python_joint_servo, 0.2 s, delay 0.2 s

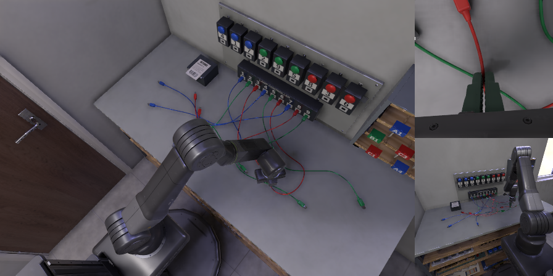R joints 18 54 83 1 40 108, 556 -223 29, 5 0 -100, 80 -60 4, 3. Torso joints 529. Base. Camera 229 -345 1145, 25 37 -90, 66 -74 -12
arm.servo_j([0.307, 0.946, 1.447, 0.017, 0.697, 1.893])
arm.gripper.move(0.003)
torso.move(0.529)
base.move(0.000, 0.000, 0.000)

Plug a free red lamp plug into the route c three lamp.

arm.servo_j([0.342, 0.984, 1.423, 0.004, 0.691, 1.858])
arm.gripper.move(0.020)
